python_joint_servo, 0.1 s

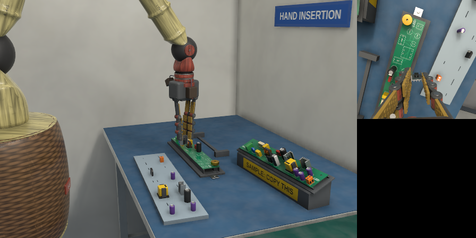R joints -21 21 33 91 0 35 75, 550 199 103, -2 0 -100, -82 -58 2, 23. Torso joints 266. Base. Camera 450 -993 466, 7 97 -25, 100 -7 -2
arm.servo_j([-0.363, 0.370, 0.585, 1.585, 0.004, 0.614, 1.317])
arm.gripper.move(0.023)
torso.move(0.266)
base.move(0.000, 0.000, 0.000)

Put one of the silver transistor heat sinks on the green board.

arm.servo_j([-0.347, 0.460, 0.540, 1.471, 0.000, 0.678, 1.645])
arm.gripper.move(0.015)
